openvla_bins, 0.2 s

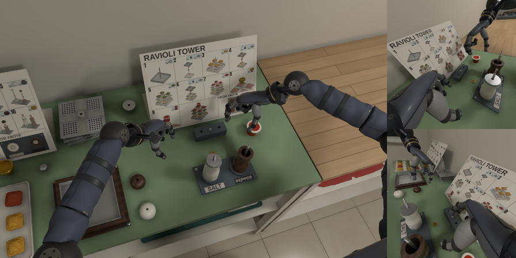R 152 -21 1036, -28 79 54, -87 -45 20, 64, tips 15 7 124, 24 86 125, 7 86 125, -10 40 66, -21 40 60. L -80 51 971, 37 60 71, -33 80 -51, 39, tips 14 -9 124, 15 -83 125, 6 -44 74, -10 -40 66, -21 -39 59. Base. Camera 1015, 7 -52 -85

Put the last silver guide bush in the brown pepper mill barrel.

128 128 128 128 128 128 171 128 128 128 128 128 128 128 128 128 128 128 128 128 128 128 121 128 131 128 128 128 103 128 128 128 128 128 128 128 128 128 128 128 128 128 128 128 128 128 128
